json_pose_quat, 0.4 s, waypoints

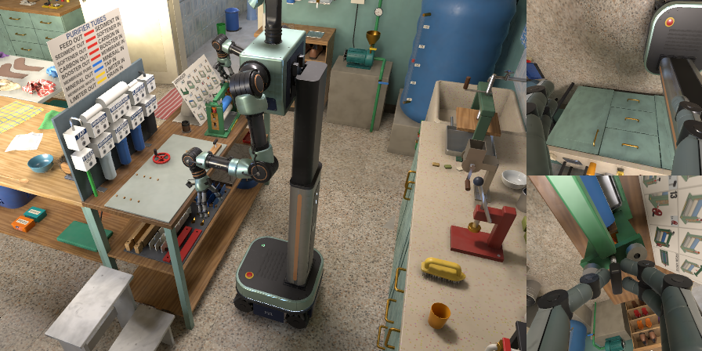R 519 -560 250, 0 -26 -97, 95 -29 8, 11, tips 0 -13 146, 12 14 146, -12 16 146. L 223 312 76, -36 17 -92, -5 -99 -16, 126, tips 0 75 145, 12 -74 147, -12 -74 147. Base. Camera -439 1479 1293, 27 -74 -62, -94 -34 -1
{"right": {"position": [0.519, -0.560, 0.250], "rotation": [0.104, 0.800, 0.586, -0.077], "gripper": 0.011, "thumb": [0.000, -0.013, 0.146], "index": [0.012, 0.014, 0.146], "middle": [-0.012, 0.016, 0.146]}, "left": {"position": [0.223, 0.312, 0.076], "rotation": [0.083, -0.979, 0.011, 0.186], "gripper": 0.126, "thumb": [0.000, 0.075, 0.145], "index": [0.012, -0.074, 0.147], "middle": [-0.012, -0.074, 0.147]}, "base": [0.000, 0.000, 0.000]}

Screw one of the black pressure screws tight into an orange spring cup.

{"right": {"position": [0.519, -0.560, 0.249], "gripper": 0.036, "thumb": [0.000, -0.028, 0.146], "index": [0.012, 0.026, 0.146], "middle": [-0.012, 0.026, 0.147]}, "left": {"position": [0.224, 0.312, 0.077]}}
